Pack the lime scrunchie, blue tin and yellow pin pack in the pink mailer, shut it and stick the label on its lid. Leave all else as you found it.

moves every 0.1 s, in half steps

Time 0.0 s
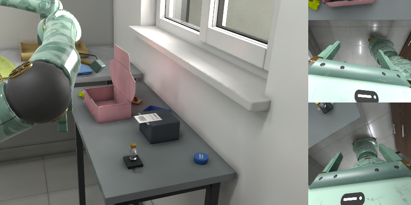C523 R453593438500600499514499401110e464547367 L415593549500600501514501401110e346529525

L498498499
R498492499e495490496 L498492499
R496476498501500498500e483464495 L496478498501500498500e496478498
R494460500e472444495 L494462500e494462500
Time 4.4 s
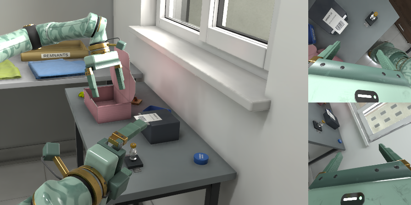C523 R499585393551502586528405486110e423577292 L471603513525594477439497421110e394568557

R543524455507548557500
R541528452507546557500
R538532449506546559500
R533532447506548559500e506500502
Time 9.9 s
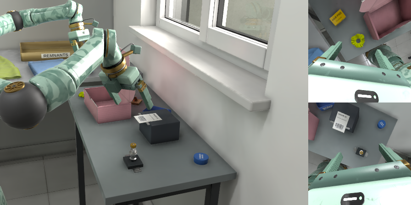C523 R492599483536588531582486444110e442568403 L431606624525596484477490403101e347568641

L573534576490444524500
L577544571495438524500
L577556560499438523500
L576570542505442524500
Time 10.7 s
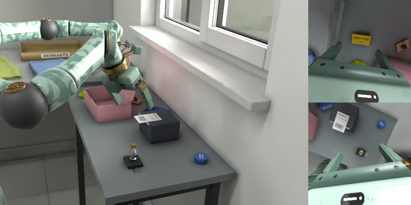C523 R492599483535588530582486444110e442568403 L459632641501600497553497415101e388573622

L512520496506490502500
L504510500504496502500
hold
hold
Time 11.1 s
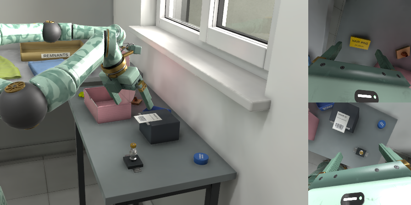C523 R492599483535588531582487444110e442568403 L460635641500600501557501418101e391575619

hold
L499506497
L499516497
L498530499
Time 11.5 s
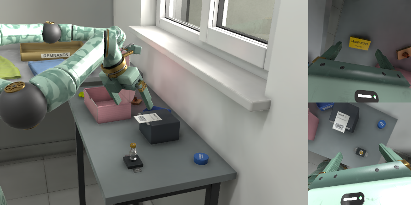C523 R492599483535588531582487444110e442568403 L460637641500600501557500418101e391576619

L497540501
L498538499
L498528499
L498520499
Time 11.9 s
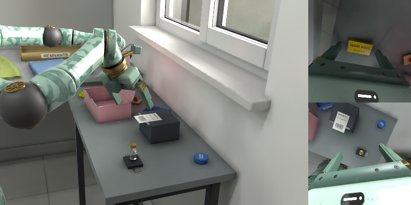C523 R492599483535588531582487444110e442568403 L460644641500600501557501418101e392580618

L500512500500500500497
L500504500
L498500499501500498497
hold
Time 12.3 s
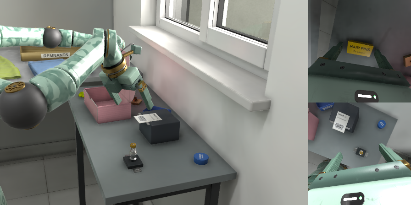C523 R492599483535588531582487444110e442568403 L460646641500600501557500418095e392581618

L498500499500500500497
hold
L500498500500500500497
hold
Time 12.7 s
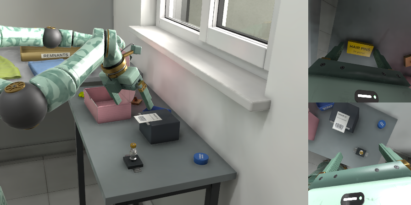C523 R492599483535588531582487444110e442568403 L460646641500600501557500418089e392581618

L498498499500500500497
hold
L498498499500500500497
hold
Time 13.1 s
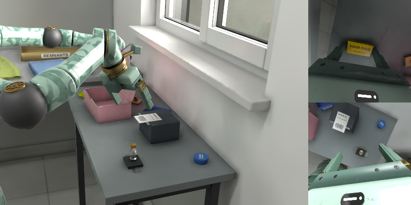C523 R492599483535588531582487444110e442568403 L460646641500600501557500418083e392581618

L499498502500500500497
hold
L500500500500500500497
hold
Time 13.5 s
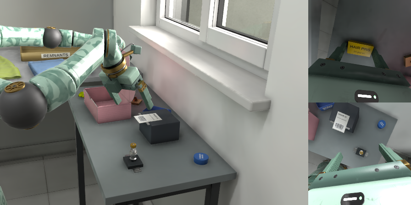C523 R492599483535588531582487444110e442568403 L460646641500600501557501418077e392581618

L499498497500500500497
hold
L498498499500500500497
hold
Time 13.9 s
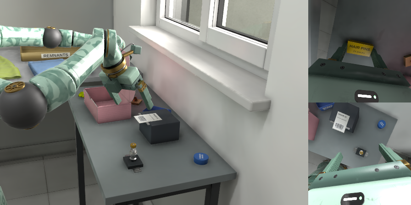C523 R492599483535588531582487444110e442568403 L460646641500600501557501418071e392581618

L500498500500500500497
hold
hold
hold
R508504501500502500466 L498488499
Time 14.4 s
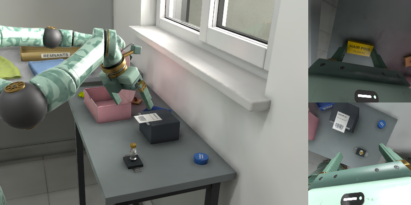C523 R492599483535588531582487444110e442568403 L460646641500600501557501418070e392581617

R522512500502504501500 L498474499
R545524501504506502500 L498448499e493468512
R571538501506510502500 L496420498e489454515
R592550503507514505500 L493396497e484446517
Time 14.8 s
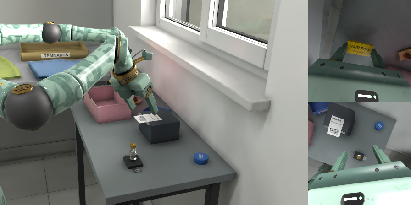C523 R502605484535588531579489440076e445571406 L460635641500600501557501418070e390575620

R604558504507516503500 L483386493497500501500e477442519
R610562502507516503500 L455398479497502503500
R610562502508516501500 L428420464497502503500
R609560504509518499500 L418456438497504503500
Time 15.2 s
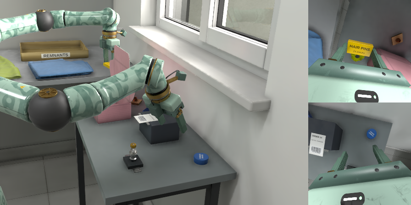C523 R522617484535588532573495432076e452577419 L454616638500600500556500417070e380563628

R604558504509518499500 L426490413497508503500
R582546501506514500500 L451512393498510504500
R556530500505510498500 L479522383501510503500
R533516499 L500526379502510501500
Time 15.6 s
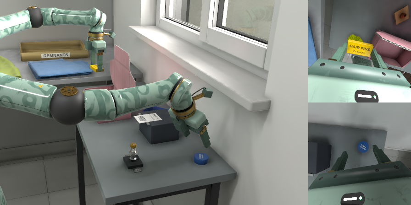C523 R543629485538587533565501424076e457582436 L442615615499600500551501414070e371562633

R515510500 L514526378500510500500
R506502500501502498500 L524526380498510499500
L529524389499508497500
R501498498 L524518410499506497500
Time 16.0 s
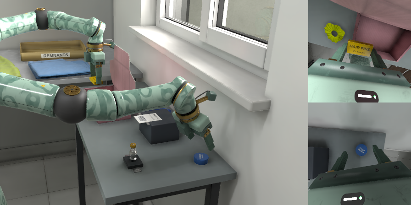C523 R545630485539586533564501423076e457582438 L446621590500600501545501411070e383563626

L519512432498504499500
L512506460
L507504477
L503500488
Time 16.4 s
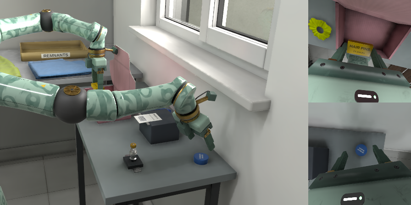C523 R546630485539586533564501423076e457582439 L450623580500600501543500410070e389563621

hold
L498498499500502500500
hold
hold
